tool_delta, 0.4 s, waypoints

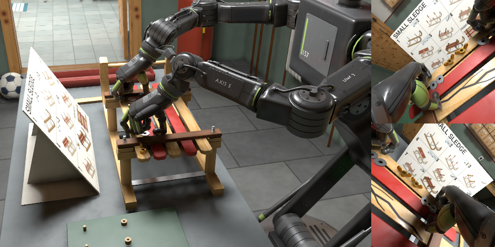R -141 563 1122, 0 100 1, -91 0 -41, 24, tips 17 21 107, 16 75 107, 7 44 68, -10 40 60, -21 39 54. L -85 563 922, 0 100 0, 99 0 13, 25, tips 17 -19 107, 17 -75 107, 6 -44 67, -10 -41 59, -22 -40 53. Base. Camera 703, 2 49 87, 100 -4 0

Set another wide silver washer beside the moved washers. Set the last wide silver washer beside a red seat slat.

R500499478500500500501t499500499i500500500m500500505r499501503l500500504 L500500478500500500501t500500499i499501500m500500506r500499505l501500506 B500500500
